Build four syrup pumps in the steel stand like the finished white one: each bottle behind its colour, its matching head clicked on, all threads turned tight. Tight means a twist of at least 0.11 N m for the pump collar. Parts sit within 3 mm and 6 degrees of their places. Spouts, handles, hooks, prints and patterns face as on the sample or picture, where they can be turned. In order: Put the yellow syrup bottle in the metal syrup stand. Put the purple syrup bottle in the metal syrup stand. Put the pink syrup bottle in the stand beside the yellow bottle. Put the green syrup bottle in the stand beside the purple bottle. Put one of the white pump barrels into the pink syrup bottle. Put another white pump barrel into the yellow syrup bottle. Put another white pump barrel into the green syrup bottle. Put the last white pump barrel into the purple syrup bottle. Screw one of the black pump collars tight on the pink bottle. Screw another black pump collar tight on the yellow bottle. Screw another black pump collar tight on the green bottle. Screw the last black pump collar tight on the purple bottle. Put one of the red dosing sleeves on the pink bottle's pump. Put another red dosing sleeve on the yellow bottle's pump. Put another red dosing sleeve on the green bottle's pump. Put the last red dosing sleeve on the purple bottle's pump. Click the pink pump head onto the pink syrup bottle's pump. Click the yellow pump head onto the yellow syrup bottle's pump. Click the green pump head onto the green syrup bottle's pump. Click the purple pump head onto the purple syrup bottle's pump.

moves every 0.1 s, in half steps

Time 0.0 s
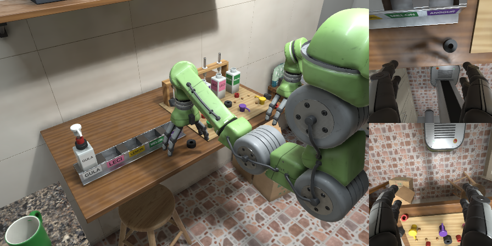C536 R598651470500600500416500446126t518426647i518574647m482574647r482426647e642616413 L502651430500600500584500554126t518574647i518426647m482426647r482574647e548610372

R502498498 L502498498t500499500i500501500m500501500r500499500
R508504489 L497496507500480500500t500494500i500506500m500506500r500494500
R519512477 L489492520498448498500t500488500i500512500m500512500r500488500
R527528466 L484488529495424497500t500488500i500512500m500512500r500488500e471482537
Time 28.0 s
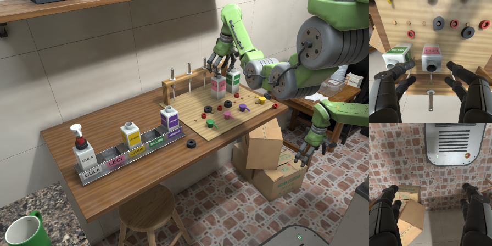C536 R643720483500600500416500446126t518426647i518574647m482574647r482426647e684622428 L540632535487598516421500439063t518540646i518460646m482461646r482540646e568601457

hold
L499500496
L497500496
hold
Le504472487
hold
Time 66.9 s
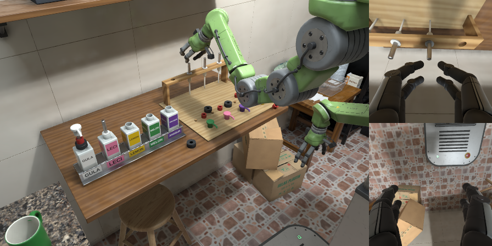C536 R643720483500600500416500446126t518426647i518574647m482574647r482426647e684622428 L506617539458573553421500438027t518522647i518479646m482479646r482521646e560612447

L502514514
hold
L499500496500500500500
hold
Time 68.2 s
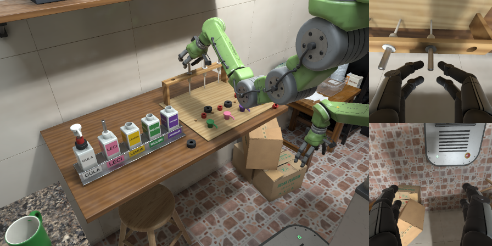C536 R643720483500600500416500446126t518426647i518574647m482574647r482426647e684622428 L503624543458573554421500439027t518522647i518479646m482479646r482521646e560613447

Lt500494500i500505500m500504500r500495500
Lm500504500
Lt500494500i500505500m500504500r500495500
Lt500494500i500505500m500504500r500495500
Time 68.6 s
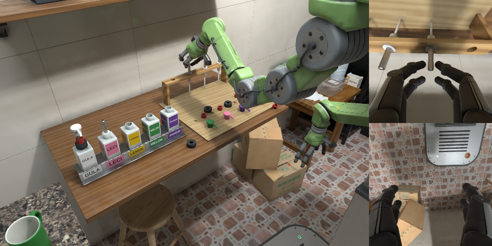C536 R643720483500600500416500446126t518426647i518574647m482574647r482426647e684622428 L503625543458573554421500439016t518515647i518483646m482482646r482517646e560613447

Lt500494500i500505500m500504500r500495500
Lt500494500i500505500m500504500r500495500
Lt500499499i500501500m500505500r500495500
Lt500500499i500500499r500495500
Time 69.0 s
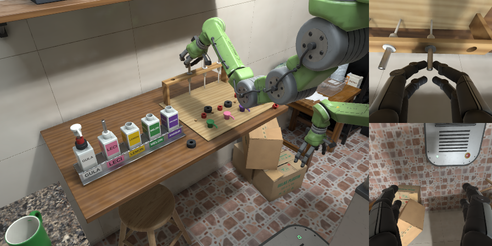C536 R643720483500600500416500446126t518426647i518574647m482574647r482426647e684622428 L503624543458573554421500439009t518511648i518486647m482487646r482511647e560613447

Li500500499m500505500r500495500
Lm500505500r500495500
Lm500505500r500496500
Lm500505500
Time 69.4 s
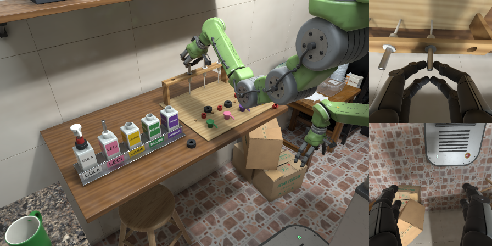C536 R643720483500600500416500446126t518426647i518574647m482574647r482426647e684622428 L503625543458573554421500439011t518512647i518485646m482491647r482507647e560613447

Lt500496499i500505499m500504498r500495498
Lt500490496i500514495m500513493r500486493
Lt500485493i500522490m500520488r500478487
L500494498t500485492i500522489m500521488r500478487
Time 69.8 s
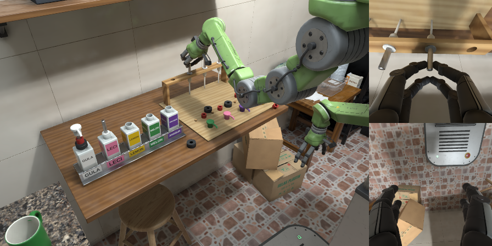C536 R643720483500600500416500446126t518426647i518574647m482574647r482426647e684622428 L503625543458573554421500439007t518510646i518487646m482494646r482505646e560613447

L500476498t500485492i500522489m500521488r500478487
L500452498t500485493m500521489r500478488
L502428498
L502412498500502500500
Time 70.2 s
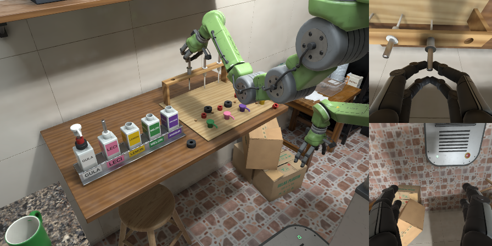C536 R643720483500600500416500446126t518426647i518574647m482574647r482426647e684622428 L503616543458573554421500439006t518509646i518487646m482494646r482504646e559609449

L502404498
L500410498
L499426496
L496448488500498500500
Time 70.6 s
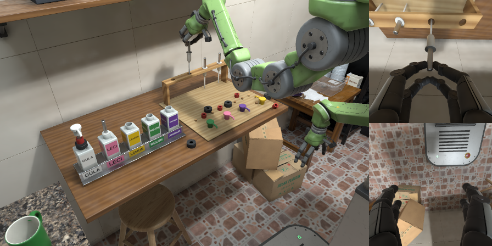C536 R643720483500600500416500446126t518426647i518574647m482574647r482426647e684622428 L503598543458573554420500439006t518509646i518487646m482494646r482504646e556600455

L485466468500494500500
L472474444500490500500
L460482419500484500500
L452486404500480500500
